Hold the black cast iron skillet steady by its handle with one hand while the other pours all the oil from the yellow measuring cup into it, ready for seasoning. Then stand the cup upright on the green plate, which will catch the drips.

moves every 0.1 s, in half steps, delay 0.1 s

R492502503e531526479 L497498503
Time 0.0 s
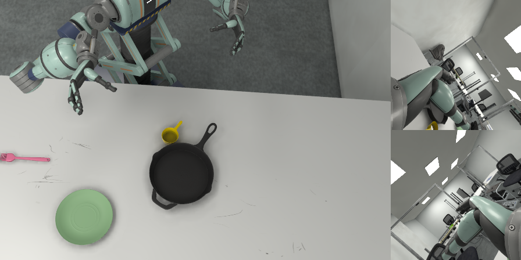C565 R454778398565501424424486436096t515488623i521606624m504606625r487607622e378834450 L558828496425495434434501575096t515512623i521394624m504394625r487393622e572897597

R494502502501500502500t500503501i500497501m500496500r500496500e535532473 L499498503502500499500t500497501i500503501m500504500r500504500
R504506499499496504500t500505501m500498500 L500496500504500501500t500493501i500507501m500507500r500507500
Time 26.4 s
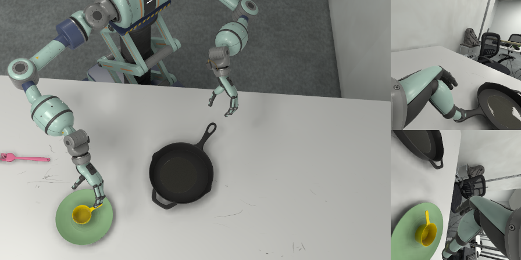C565 R437879352467576445586500449094t515492624i521601626m504601626r487602622e375834452 L560872443466578447415500553062t515492624i521415626m504415626r488414622e587856557

hold
hold
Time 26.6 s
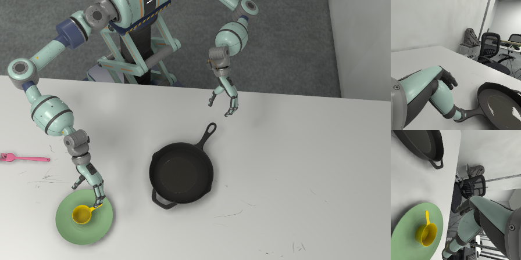C565 R437879352467576445586500449094t515492624i521601626m504601626r487602622e375834452 L560872443466578447415500553062t515492624i521415626m504415626r488414622e587856557

hold
hold
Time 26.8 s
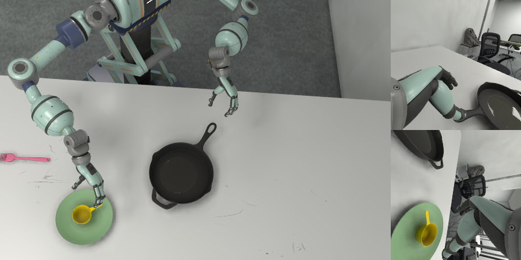C565 R437879352467576445586500449094t515492624i521601626m504601626r487602622e375834452 L560872443466578447415500553062t515492624i521415626m504415626r488414622e587856557

hold
hold
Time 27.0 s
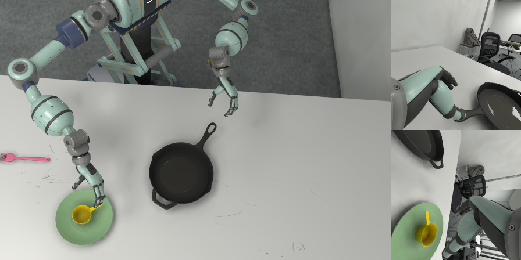C565 R437879352467576445586500449094t515492624i521601626m504601626r487602622e375834452 L560872443466578447415500553062t515492624i521415626m504415626r488414622e587856557

hold
hold
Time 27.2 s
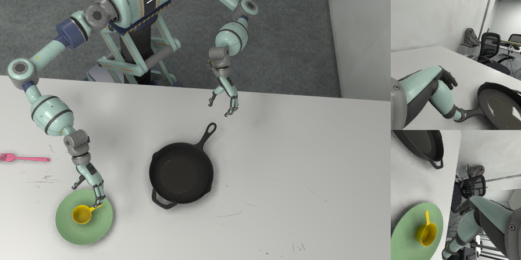C565 R437879352467576445586500449094t515492624i521601626m504601626r487602622e375834452 L560872443466578447415500553062t515492624i521415626m504415626r488414622e587856557

hold
hold
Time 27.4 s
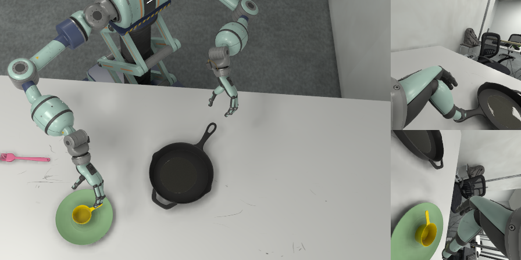C565 R437879352467576445586500449094t515492624i521601626m504601626r487602622e375834452 L560872443466578447415500553062t515492624i521415626m504415626r488414622e587856557

hold
hold
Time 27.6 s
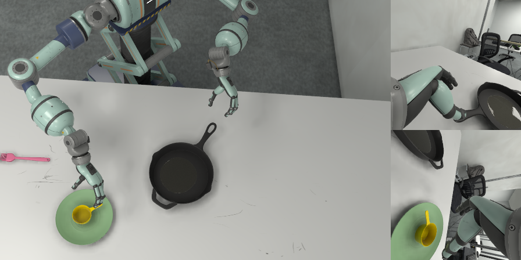C565 R437879352467576445586500449094t515492624i521601626m504601626r487602622e375834452 L560872443466578447415500553062t515492624i521415626m504415626r488414622e587856557

done
